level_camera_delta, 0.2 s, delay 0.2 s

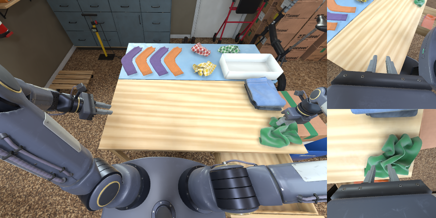R 636 621 309, 3 100 0, 100 -3 -1, 35. L -259 518 329, 65 71 28, 39 0 -92, 25. Base. Camera 1527, 0 84 54, 100 0 0

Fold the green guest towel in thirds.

R513538536500494495500 L500500500500500500500 B500500500
